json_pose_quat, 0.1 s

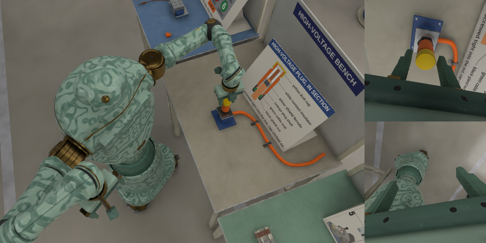R 318 -262 1233, 0 0 -100, 0 -100 0, 110. L 387 346 1021, 0 0 -100, 60 80 0, 47. Base. Camera 622 -246 2075, -29 34 -90, 81 58 -4
{"right": {"position": [0.318, -0.262, 1.233], "rotation": [0.000, -1.000, 0.000, 0.000], "gripper": 0.110}, "left": {"position": [0.387, 0.346, 1.021], "rotation": [0.002, 0.316, 0.949, -0.001], "gripper": 0.047}, "base": [0.000, 0.000, 0.000]}

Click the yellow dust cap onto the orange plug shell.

{"left": {"position": [0.388, 0.346, 1.029], "rotation": [0.003, 0.316, 0.949, 0.000]}}
